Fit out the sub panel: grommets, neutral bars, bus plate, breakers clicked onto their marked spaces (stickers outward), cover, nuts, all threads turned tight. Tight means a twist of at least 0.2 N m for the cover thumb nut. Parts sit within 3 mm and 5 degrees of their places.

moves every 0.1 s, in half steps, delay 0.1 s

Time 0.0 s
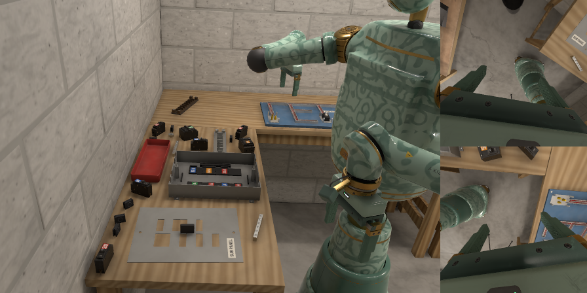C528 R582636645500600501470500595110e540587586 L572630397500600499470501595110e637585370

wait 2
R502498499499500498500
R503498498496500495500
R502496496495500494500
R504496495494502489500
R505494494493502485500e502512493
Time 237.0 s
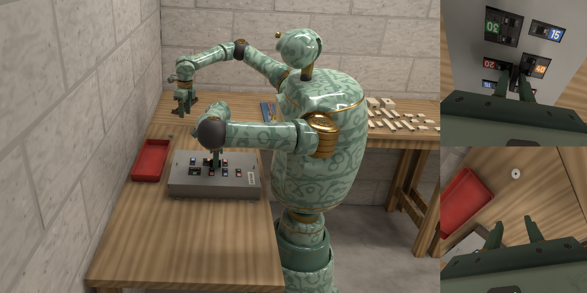C528 R469665630501600500542500591045e527599671 L504684556500600500500500600022e500614486

hold
R495500506501506502500 L502484499
R483500518500518500500 L502462499
R469500529498532501500 L499438496
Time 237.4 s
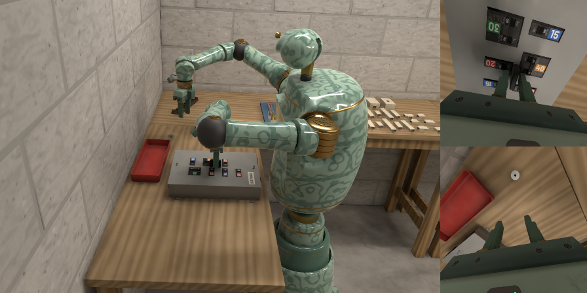C528 R468665631500600500545500589045e527599671 L504682556500600500500500600022e500613486

R453500541498546501500 L497416487
R446500547500552500500 L495414464
R446500547500552500500 L490432435
R455506540501546502500 L485458408e527486411
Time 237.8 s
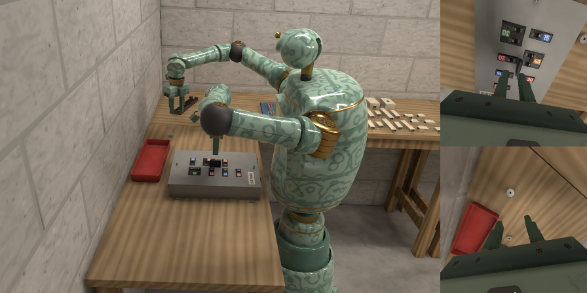C528 R458665640501600499572500569045e524600669 L503665551499600500500500600022e503601481

R468518530501536502500 L481482391e533510396
R479530519501522502500 L478496380
R490538510 L477500376
R498532504500502500500 L481500383
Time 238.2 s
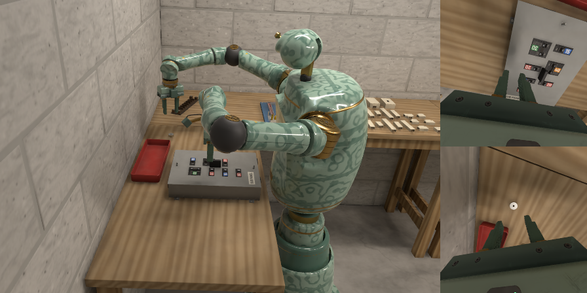C528 R451670646500600500586500550045e520604665 L498661527499600501500499600022e510601459

R503520500 L484502398
R502508499 L488510423
R500504500 L493522452
L496524475
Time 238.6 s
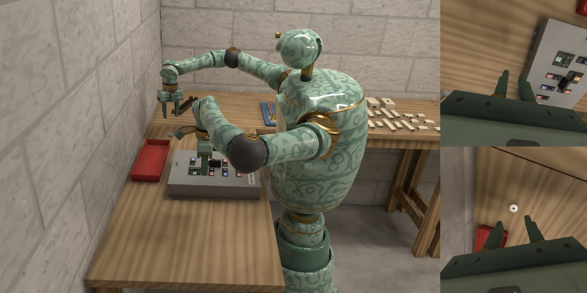C528 R451674646500600500586500550045e520606665 L495662508500600501500499600022e521605442

hold
hold
hold
R503518500
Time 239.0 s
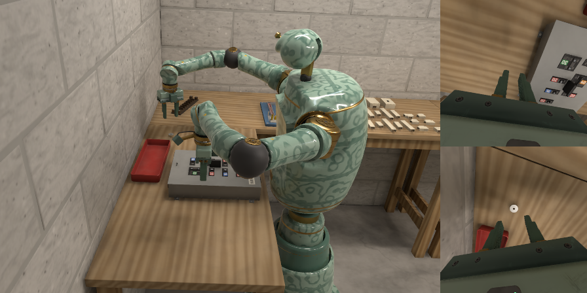C528 R451675646500600500586500550045e519607665 L494665506500600500500500600022e523607440

R501542502
R501564502
R500574500
R500572500
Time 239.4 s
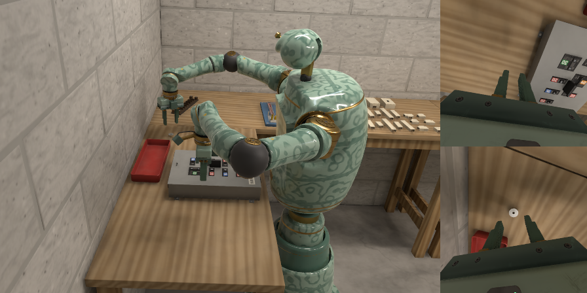C528 R451685646501600500586500550045e519611665 L494665506500600500500500600022e523607440

R501562502503500500500
R501548502
R502534499
R502518499
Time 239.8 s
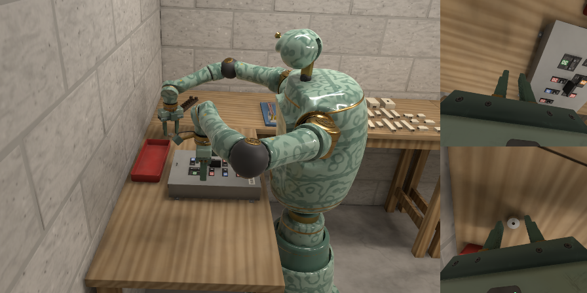C528 R451698646501600501586499550045e517618663 L494665506500600500500500600022e523607440

hold
hold
hold
hold
R500498500500500500460
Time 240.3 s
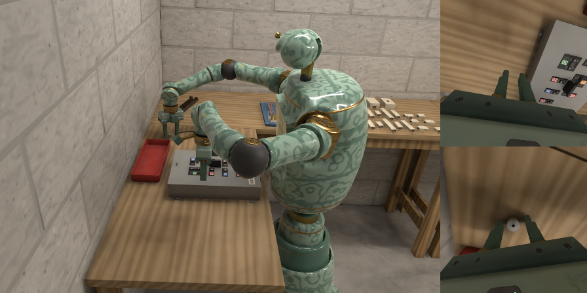C528 R451700646500600501586499550045e517619663 L494665506500600500500500600022e523607440

R500498500500500500460
R500498500500500500475
hold
R503496500
R503476500
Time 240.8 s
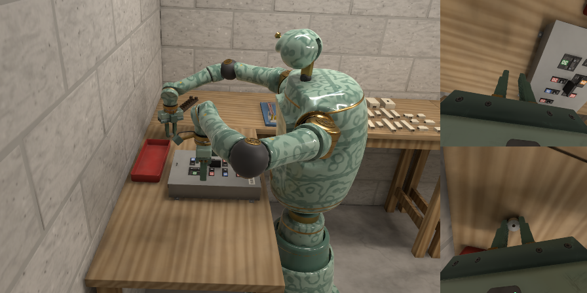C528 R451700646501600501586499550023e517619663 L494665506500600500500500600022e523607440

R502448499
R504420492500498500500
R504398482500494500500
R508392461499488498500
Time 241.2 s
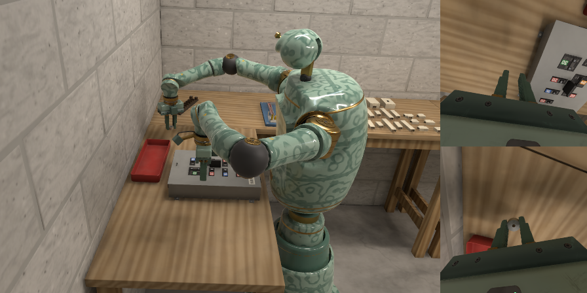C528 R451686645500600501586500551023e518614665 L494665506500600500500500600022e523607440

R513398439499480498500
R518422415500470500500
R522446394500464500500
R523470383499462498500
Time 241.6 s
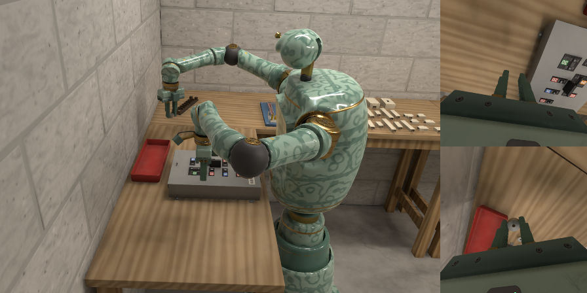C528 R454667630500600501575500566023e519603663 L494665506500600500500500600022e523607440

R523488379499460498500
R524496378500458500500
R526496376500458500500
R526496376500458500500
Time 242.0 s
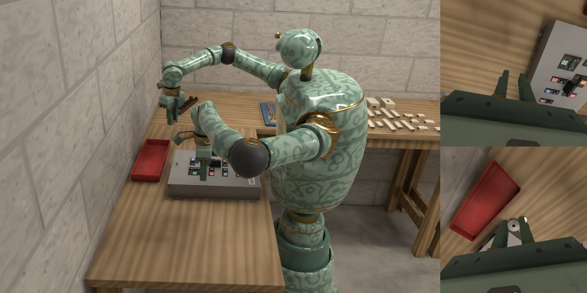C528 R459664604500600501552499586023e513599653 L494665506500600500500500600022e523607440

R526498376497460500500
R524498378497460500500
R524498380500460500500
R524496388500462500500
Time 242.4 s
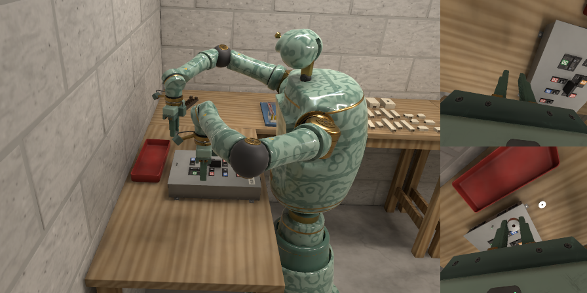C528 R464664577501600501523499597023e506598637 L494665506500600500500500600022e523607440

R521500400498466501500
R515520428498474501500
R510538454498484501500
R504548479
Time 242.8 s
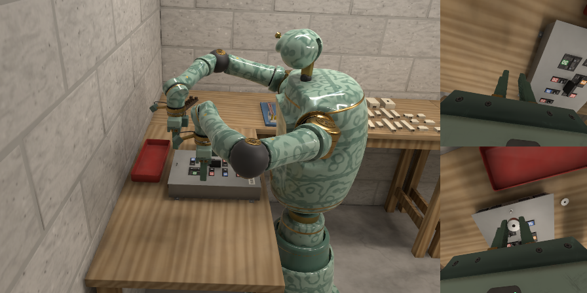C528 R467667558500600501500499600023e502599621 L494665506500600500500500600022e523607440

R501548494500498500500
R500532500
R501516502
R501506502
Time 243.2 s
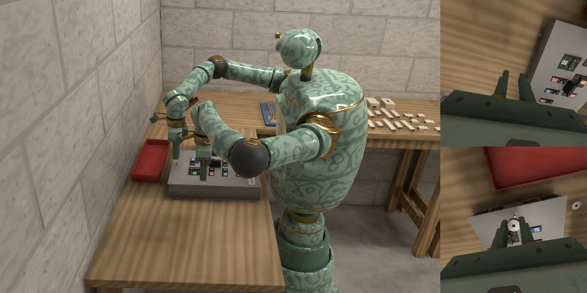C528 R467676556500600501498499600023e501605618 L494665506500600500500500600022e523607440

hold
hold
hold
R501502502
R501506502498500501500
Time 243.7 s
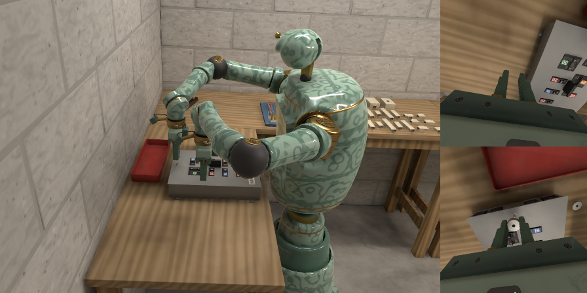C528 R467676556500600501498499600023e501605618 L494665506500600500500500600022e523607440

R501508504
R501508504
R501510504
R501510502
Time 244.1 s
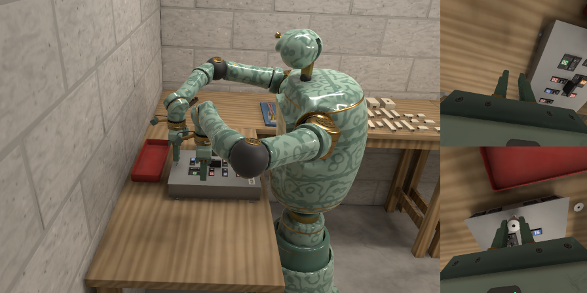C528 R467678557500600500498500600023e501606619 L494665506500600500500500600022e523607440

R500510500
R502510499
R502510499
R501510502
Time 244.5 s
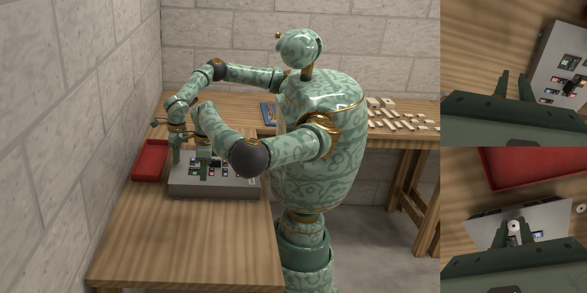C528 R467681557500600500498500600023e501608619 L494665506500600500500500600022e523607440

R501510502
R501510502
R500510500
R500508500
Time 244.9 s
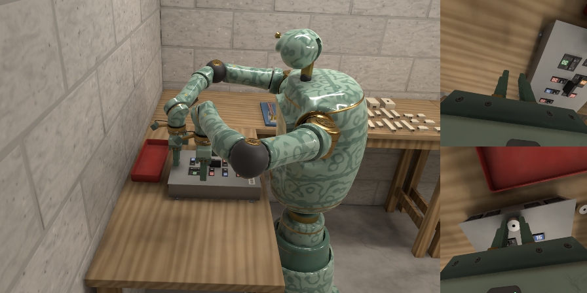C528 R467683557500600500498500600023e500609619 L494665506500600500500500600022e523607440

R501506502
R501506502
L500500500
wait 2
R501504502501500502513
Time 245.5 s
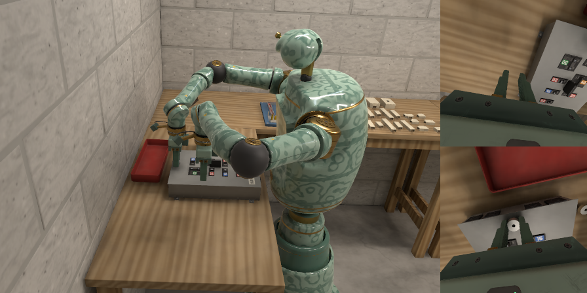C528 R467684557500600500498500600023e500610619 L494665506500600500500500600022e523607440

R501502502
R503496500500500500500
R506494501499500498500
R503496508
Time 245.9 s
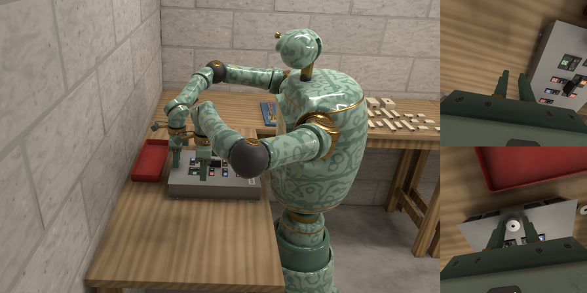C528 R468684557500600500498500600036e500610619 L494665506500600500500500600022e523607440

R498498514
R486498511
R473500508
R473500521
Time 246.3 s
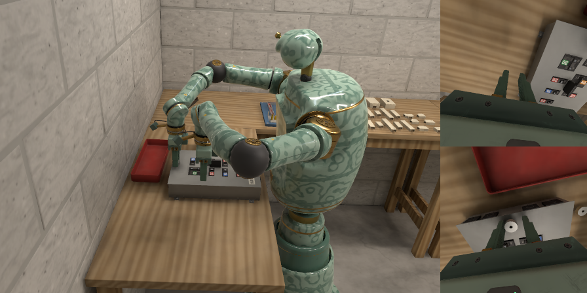C528 R466684558500600499498501600037e500610620 L494665505500600500500500600022e523607440

R480500536
R496500544
R513500540
R526498523
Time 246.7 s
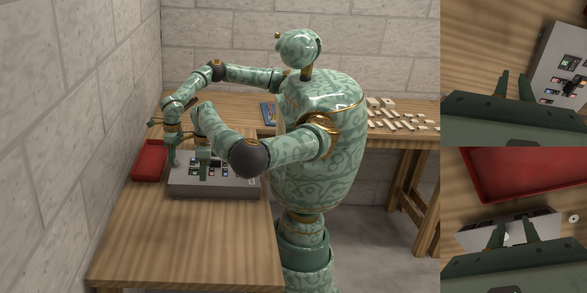C528 R463684565500600499499501600036e501610623 L494665506500600500500500600022e523607440

R535498509
R538498501
R536498495
R528498484
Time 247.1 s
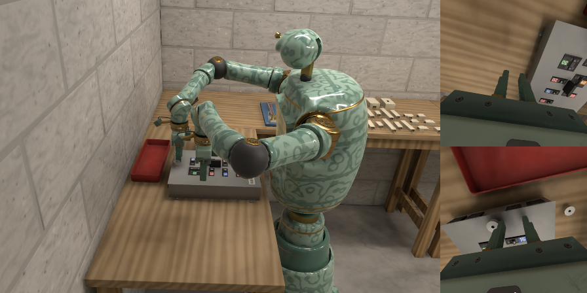C528 R470684567500600500498500600036e502608629 L494665506500600500500500600022e523607440

R518498471
R505498464
R491498462
R475498474
